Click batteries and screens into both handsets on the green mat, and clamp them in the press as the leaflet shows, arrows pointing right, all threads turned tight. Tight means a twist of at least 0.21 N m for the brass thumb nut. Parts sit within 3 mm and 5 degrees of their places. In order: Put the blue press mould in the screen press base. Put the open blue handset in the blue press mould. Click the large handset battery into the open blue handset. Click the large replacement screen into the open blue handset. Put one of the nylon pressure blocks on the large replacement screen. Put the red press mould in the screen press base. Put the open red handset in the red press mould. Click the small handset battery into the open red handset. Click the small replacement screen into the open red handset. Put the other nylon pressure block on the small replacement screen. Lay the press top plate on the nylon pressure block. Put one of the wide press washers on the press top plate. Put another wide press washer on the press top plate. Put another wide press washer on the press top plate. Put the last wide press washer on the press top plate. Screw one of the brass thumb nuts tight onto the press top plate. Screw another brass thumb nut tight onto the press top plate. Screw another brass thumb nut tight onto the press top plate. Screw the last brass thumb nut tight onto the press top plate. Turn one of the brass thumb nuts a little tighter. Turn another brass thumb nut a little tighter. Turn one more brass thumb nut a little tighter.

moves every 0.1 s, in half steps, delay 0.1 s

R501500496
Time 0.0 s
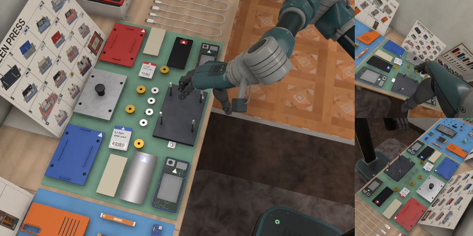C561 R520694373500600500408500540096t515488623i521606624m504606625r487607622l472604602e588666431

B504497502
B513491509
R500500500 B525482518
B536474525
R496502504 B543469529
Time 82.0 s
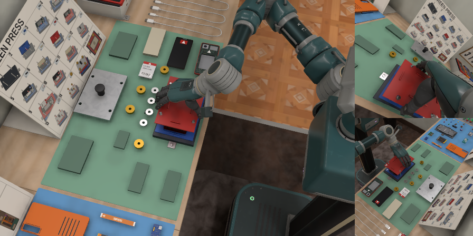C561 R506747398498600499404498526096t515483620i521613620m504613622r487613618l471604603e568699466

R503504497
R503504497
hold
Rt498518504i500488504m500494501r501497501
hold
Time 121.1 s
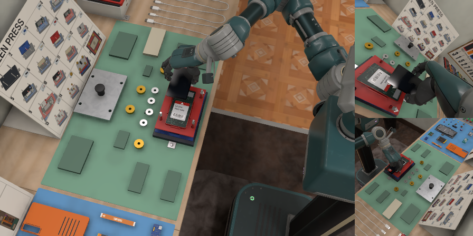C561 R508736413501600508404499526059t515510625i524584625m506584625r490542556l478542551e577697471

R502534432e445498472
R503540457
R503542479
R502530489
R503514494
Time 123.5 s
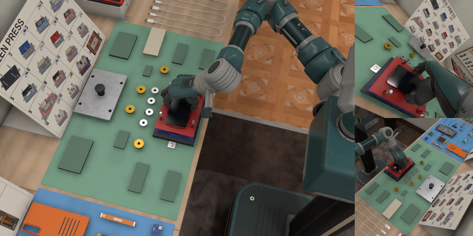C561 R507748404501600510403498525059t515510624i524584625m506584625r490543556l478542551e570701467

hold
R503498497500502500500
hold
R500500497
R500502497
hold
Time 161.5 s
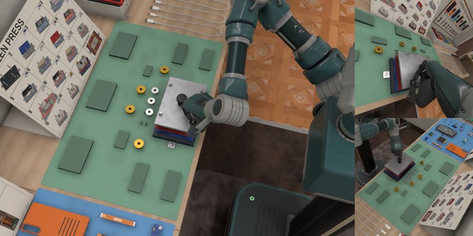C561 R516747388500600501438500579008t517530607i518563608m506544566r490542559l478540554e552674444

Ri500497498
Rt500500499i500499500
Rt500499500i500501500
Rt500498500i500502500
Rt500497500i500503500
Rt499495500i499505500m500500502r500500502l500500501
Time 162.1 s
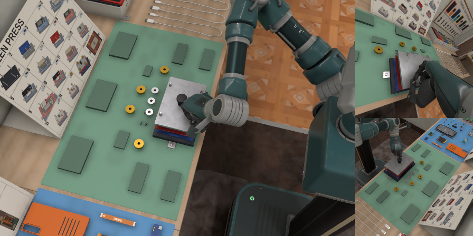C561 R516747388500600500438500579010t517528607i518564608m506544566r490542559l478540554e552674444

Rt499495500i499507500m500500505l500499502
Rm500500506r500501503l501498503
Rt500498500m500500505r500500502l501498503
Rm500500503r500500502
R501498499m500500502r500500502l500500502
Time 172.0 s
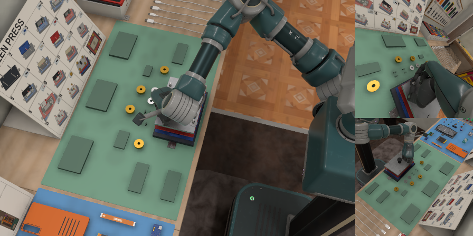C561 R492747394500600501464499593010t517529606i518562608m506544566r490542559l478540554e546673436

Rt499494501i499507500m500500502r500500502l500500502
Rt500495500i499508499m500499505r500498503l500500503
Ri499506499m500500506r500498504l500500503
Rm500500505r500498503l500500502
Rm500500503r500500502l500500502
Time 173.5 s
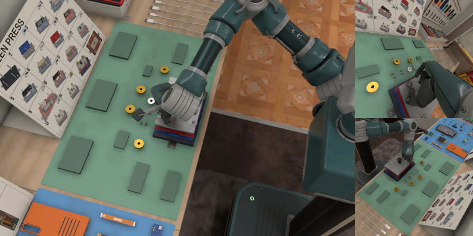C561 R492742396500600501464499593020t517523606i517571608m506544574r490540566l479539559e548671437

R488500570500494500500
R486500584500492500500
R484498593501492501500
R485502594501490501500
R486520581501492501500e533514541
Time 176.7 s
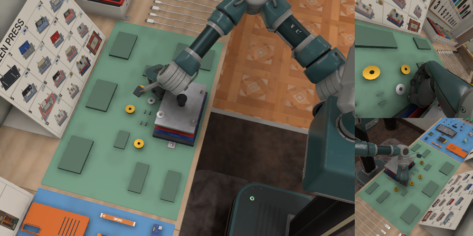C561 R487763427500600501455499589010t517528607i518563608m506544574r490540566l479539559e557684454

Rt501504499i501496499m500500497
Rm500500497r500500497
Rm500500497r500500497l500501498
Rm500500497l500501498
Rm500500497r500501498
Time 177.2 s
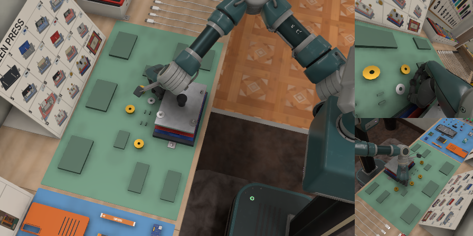C561 R487763427500600501455499589009t518529607i518562608m506544569r490540561l479540555e557684454

R500498497
R500488497
R500474497t500502498i500496498m500500499r499501498l500500499
R501462499
R501462499
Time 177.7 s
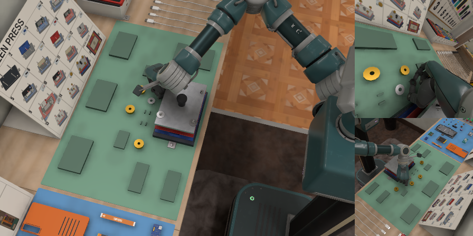C561 R486760427500600501455499589009t518529607i518563609m506544567r490541559l478540554e558682454

R501476499
hold
hold
R503478497
R504454496
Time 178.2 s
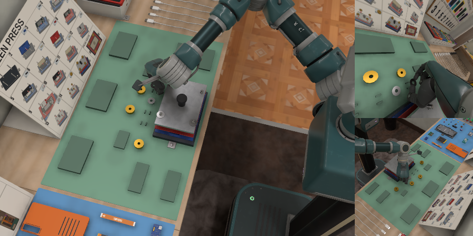C561 R487756427500600501455499589009t518530607i518563608m506544566r490542559l478540554e559680455

R515432492
R532426488
R557438481
R578460473e540472515
R590482468
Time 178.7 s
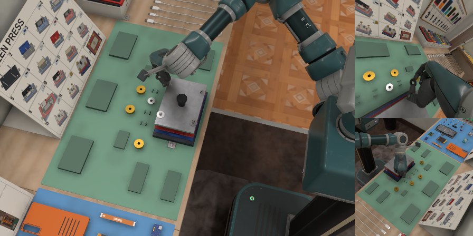C561 R495740424500600501455499590009t518530607i518563608m506544566r490542559l478540554e567672457

R593496468
R589506470
R579508472
R567510477
R553512480
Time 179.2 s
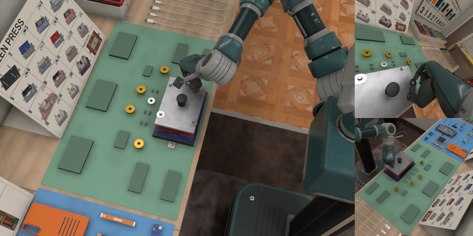C561 R517740417499600501455499589009t518530607i518563608m506544566r490542559l478540554e574671461

R536514487e504498501
R522514490
R511508494
R506504497
hold
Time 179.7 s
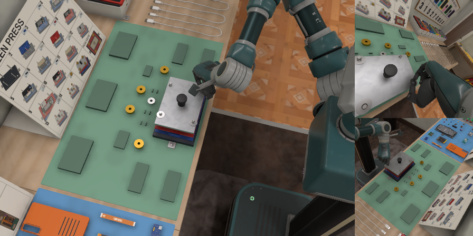C561 R523743415500600501455499589009t518530607i518563608m506544566r490542559l478540554e574671461

hold
R503502497
R501504496
R500506497
R500506497
R501506499
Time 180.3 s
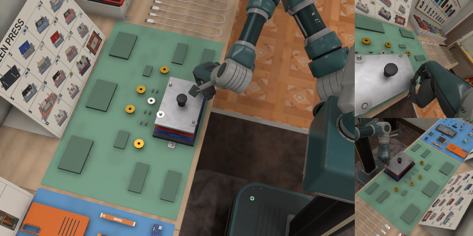C561 R523744415500600501455499589009t518530607i518563608m506544566r490542559l478540554e573671461

R503506497t499501499
hold
hold
R501500499
hold
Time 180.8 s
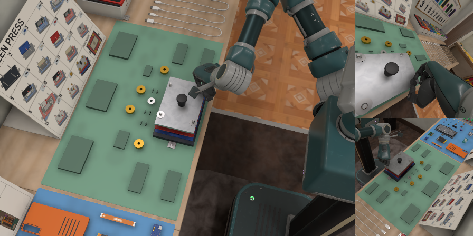C561 R523745415500600501455499589009t517529607i518563608m506544566r490542559l478540554e573672461

hold
R501502496
R501506496
R501508499
R501506499
hold
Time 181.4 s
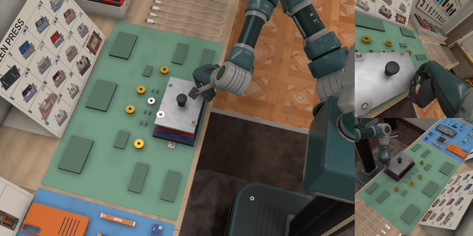C561 R523747415500600501455499589009t517529607i518563608m506544566r490542559l478540554e573672461

hold
hold
R501500499t500501500i501498499
Rt500501500i500499500
Rt500499500i500501500
Rt500498500i500502500
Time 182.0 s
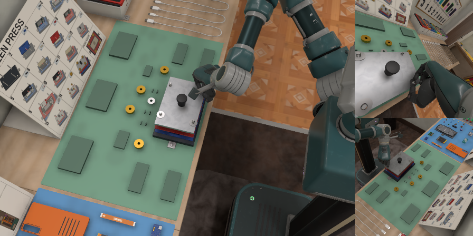C561 R523747415500600501455499589009t517530607i518562608m506544566r490542559l478540554e572673461

Rt500496500i500503500
Rt499494500i499507500m500500503r500500502l500500502
Ri499507500m500500505r500500503l501499504
Rt500497500m500500506r500500504
Rm500500505l501499503
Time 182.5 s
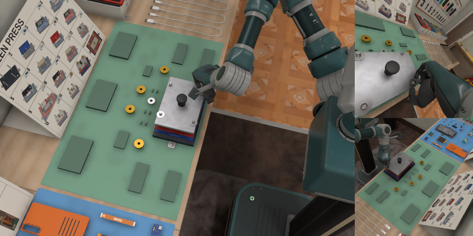C561 R524747415500600501455499589019t516523607i517570608m506544570r490542561l478540556e572673461

Rr500500502
R501494496i500500499r500500502l500500502
R501484496m500500501
R501476499
R501472499r500499501
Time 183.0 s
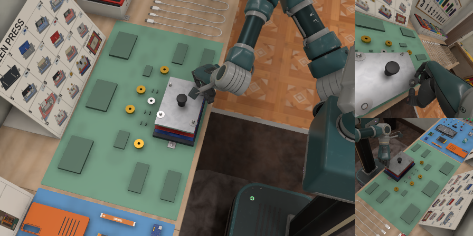C561 R523745415500600501455499589020t517523607i517571607m506544574r490541564l478539559e573672461

R501478499
Rr500499501
hold
hold
R490482496501502499500
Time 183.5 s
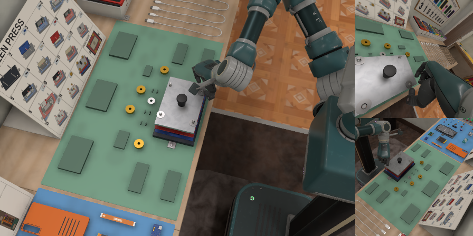C561 R523742415500600501455499589020t517523607i517571607m506544574r490540566l478539559e574671461

R476464497501506499500
R446466497503512497500
R422480500504518493500e453486460
R404496502504520490500
R398504502504522490500
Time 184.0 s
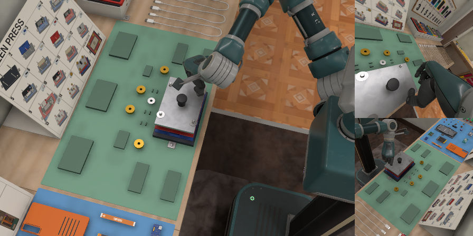C561 R511736415504600502464499593020t517523607i517571607m506544574r490540566l478539559e565667453

R401516502504522490500
R405526501505520491500
R421546501504516493500
R441562500503514497500
R467570500501508499500
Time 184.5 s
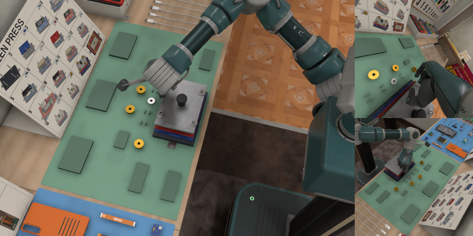C561 R486745416515599503482499598020t517523607i517571607m506544574r490540566l478539559e548675439

R487566499
R497554500
R501540499
R501522496
R501508496
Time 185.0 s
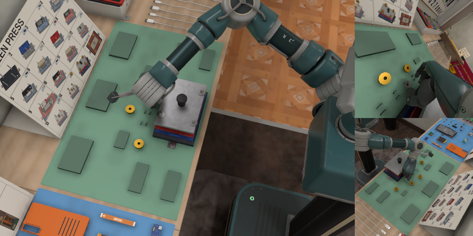C561 R484758416515599503483499599020t517523607i517571607m506544574r490540566l478539559e544682438

R501498499500502500500
R501498499
hold
hold
hold
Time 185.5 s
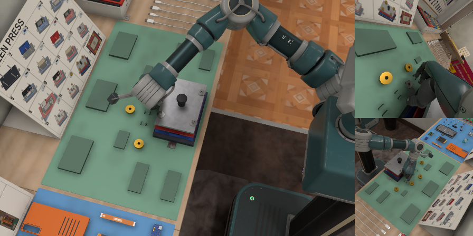C561 R484758416515599503484499599020t517523607i517571607m506544574r490540566l478539559e544682438

R503512497
R503524497e494508495
R501528499
R501518499
R501510499
hold
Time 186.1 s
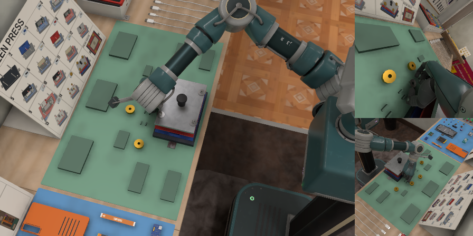C561 R484763416515599503484499599020t517523607i517571607m506544574r490540566l478539559e543684437

hold
hold
Rt500505499i500495500
hold
hold
Ri501495500
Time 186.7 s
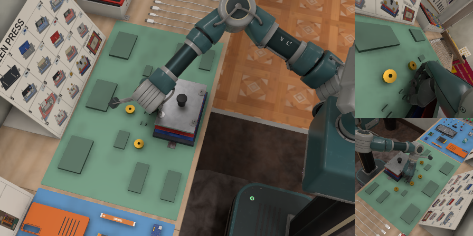C561 R484763416515599503484499599013t517527606i517567607m506544574r490540566l478539559e543684437

Ri501495500
Rt501502500
Rt500503500i500495500
Rt500504500i500495500
Rt500501500i500499500
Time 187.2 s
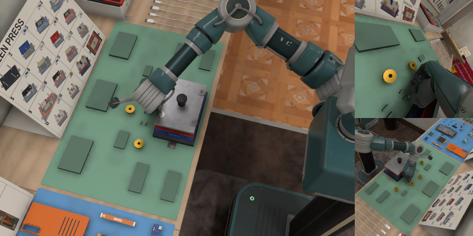C561 R484763416515599503484499599009t517529607i518562608m506544574r490540566l478539559e543684437

Rt501502499i501497498m500500497r500500498l501500498
Rr500500497
Rt501504498i501495498m500500497l501500497
Rm500500497r500500497
Rt500503498m500500497r500500497l500500498
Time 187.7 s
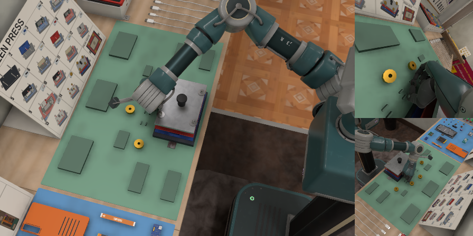C561 R484763416515599503484499599009t518530607i518562608m506544571r490540563l479539557e543684437

hold
R501494499m500500497r500501498l500501498
R501482499
R501468499
R503460497
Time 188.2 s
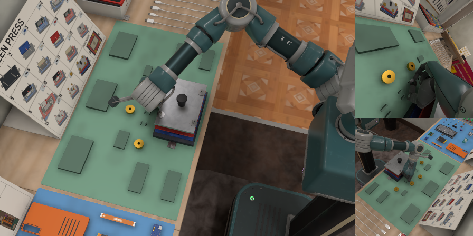C561 R484760416515599503484499599008t518530607i518562609m506544567r490541560l479540554e543683437

R503466497
hold
hold
hold
R504478498
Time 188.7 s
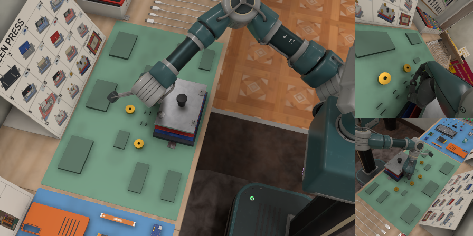C561 R484756416515599503484499599008t518530607i518562609m506544567r490541560l479540554e544681438

R510458501500498503500
R523442504499498507500
R540440509499500510500
R550444513499502513500
R555456514498500514500
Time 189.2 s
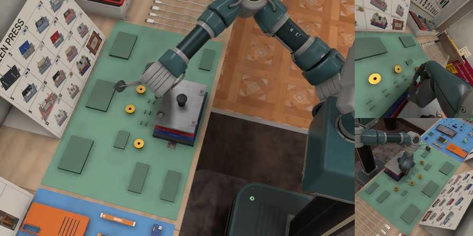C561 R491743418508600503484499599008t518530607i518562609m506544567r490541560l479540554e553673444

R550478513496500513500
R543498509498500511500
R526512504
R511518499
hold
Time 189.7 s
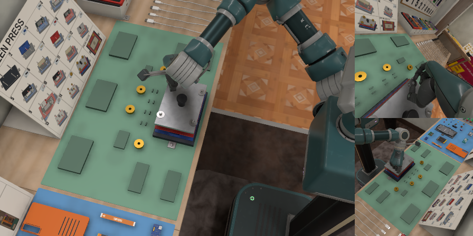C561 R499743421500600501484499599008t518530607i518563609m506544567r490541560l479540554e561672452

R503504497t499502499r500501499l500500499
hold
hold
R501500499
R501504499
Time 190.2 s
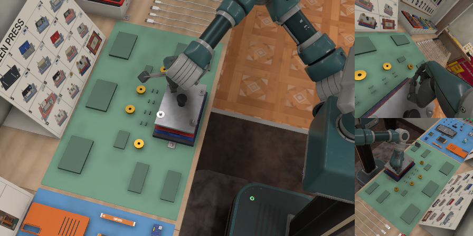C561 R500743421500600501484499599008t518530607i518562609m506544567r490542559l478540553e560672452

R501506499
R501506499
R501506499
R501508499
hold
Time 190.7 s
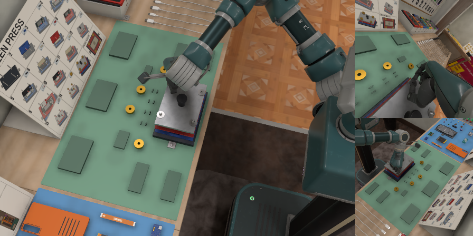C561 R499745421500600501484499599008t518530607i518562609m506544567r490542559l478540553e560673452

hold
hold
R503504497
R503506497
R501508499
